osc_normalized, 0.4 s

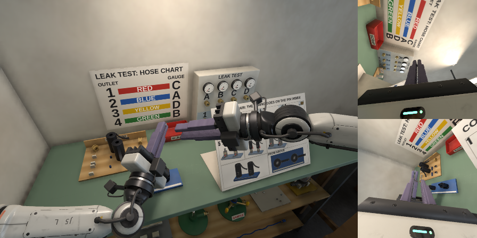R 516 -117 257, 56 73 -39, -2 -46 -89, 24. L 568 -66 244, 88 -43 20, 3 47 88, 4. Base. Camera 156 -21 556, 80 -19 -56, -23 -97 0

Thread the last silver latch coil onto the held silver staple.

[0.076, 0.142, -0.073, -0.006, -0.014, -0.024, 0.71, -0.003, -0.003, 0.004, 0.006, -0.003, 0.003, 0.92, 0.000, 0.000, 0.000]
